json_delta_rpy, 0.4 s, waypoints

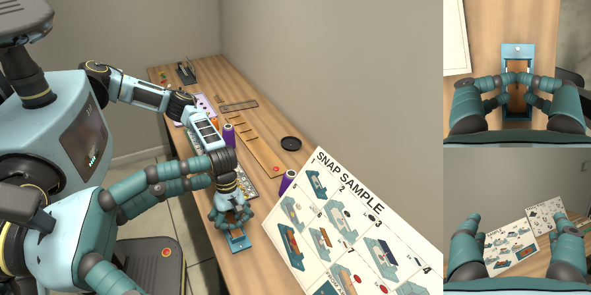R 408 -393 491, 100 -3 -7, -4 -97 -22, 112, tips 19 -66 131, 19 66 131, -19 66 131, -19 -66 131. L 464 -106 27, 10 -33 -94, -96 -30 1, 0, tips 19 6 108, 19 -7 109, -19 -18 110, -19 18 110. Base. Camera 433 -515 703, 2 75 -66, 100 -6 -4

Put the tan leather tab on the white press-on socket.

{"right": {"position": {"x": 0.1, "y": -0.2, "z": -0.1}, "rotation": {"roll": 0.0, "pitch": -0.1, "yaw": 0.0}}, "left": {"position": {"x": 0.1, "y": 0.1, "z": -0.2}, "grip": 0.16, "thumb": {"thumb_x": 0.0, "thumb_y": 13.6, "thumb_z": 0.8}, "index": {"index_x": 0.0, "index_y": -12.6, "index_z": 1.0}, "middle": {"middle_x": 0.0, "middle_y": -2.5, "middle_z": -1.0}, "ring": {"ring_x": 0.0, "ring_y": 2.5, "ring_z": -1.0}}, "base": {"forward": -0.1, "left": 0.1, "turn_left": 0.0}}
